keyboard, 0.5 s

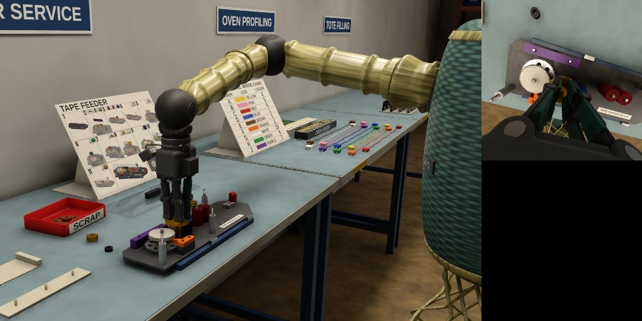R -135 399 1060, 0 100 0, 49 0 87, 13. Base. Camera 488, 0 25 97, 100 -2 0

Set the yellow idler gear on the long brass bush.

> d1 f12 x5
